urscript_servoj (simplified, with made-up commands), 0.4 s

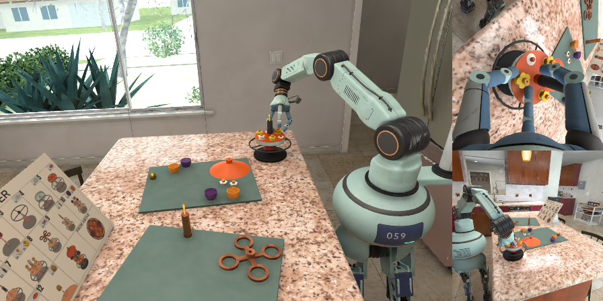R joints 154 61 58 27 102 -90, -440 -328 1040, 67 -13 -73, 23 -90 37, 42, tips 0 -26 144, 27 16 147, -25 17 148. Torso joints 302. Base. Camera 962 -502 1590, -91 -4 -42, -2 100 -6
servoj([2.6823, 1.0659, 1.0167, 0.4737, 1.7790, -1.5669])
rq_move(179)
set_thumb([0.000, -0.026, 0.144])
set_index([0.027, 0.016, 0.147])
set_middle([-0.025, 0.017, 0.148])
set_torso([0.302])
set_base([0.000, 0.000, 0.0000])

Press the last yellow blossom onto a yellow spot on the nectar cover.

rq_move(165)
set_thumb([0.000, -0.034, 0.146])
set_middle([-0.029, 0.017, 0.147])
